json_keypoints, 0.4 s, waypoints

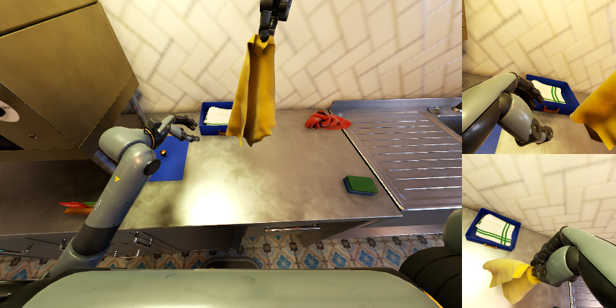R 551 -76 1363, -21 6 -98, 92 -32 -22, 0, tips 17 43 123, 24 55 126, 6 46 122, -14 43 56. L 520 129 1094, 26 -75 -61, -96 -29 -5, 45, tips 17 -17 124, 26 -78 125, 6 -78 124, -13 -40 67. Base. Head 0 52. Camera 126 0 1466, 62 0 -78, 0 -100 0
{"right": {"points": [575.6, -83.8, 1480.5, 541.6, -72.8, 1365.6, 560.0, -79.2, 1361.2], "thumb": [16.7, 43.0, 122.7], "index": [24.2, 55.3, 126.2], "middle": [5.6, 45.6, 122.2], "ring": [-13.5, 42.5, 56.4]}, "left": {"points": [488.8, 218.5, 1167.4, 488.7, 119.6, 1092.2, 550.6, 138.2, 1095.4], "thumb": [17.0, -16.5, 123.9], "index": [26.3, -77.5, 124.7], "middle": [5.6, -77.8, 124.3], "ring": [-13.1, -40.2, 66.7]}, "base": [0.0, 0.0, 0.000], "head": [-0.001, 0.899]}

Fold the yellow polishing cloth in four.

{"right": {"points": [576.1, -89.7, 1481.7, 546.7, -69.7, 1366.6, 562.4, -81.2, 1362.3], "thumb": [21.5, 70.7, 108.6], "index": [22.1, 34.7, 117.7], "middle": [5.6, 37.1, 116.3], "ring": [-13.4, 42.2, 56.7]}, "left": {"points": [473.2, 178.5, 1175.2, 491.2, 79.8, 1101.9, 549.0, 107.9, 1106.6], "thumb": [17.1, -16.3, 123.9], "index": [26.6, -77.6, 124.8], "middle": [5.6, -77.1, 124.3], "ring": [-13.1, -40.2, 66.0]}}
